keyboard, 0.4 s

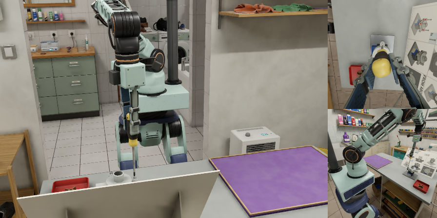R -102 355 862, 0 100 0, 52 0 -86, 31. Base. Camera 636, -1 34 94, 100 2 0

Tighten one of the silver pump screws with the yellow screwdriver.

> f7 e9 x31
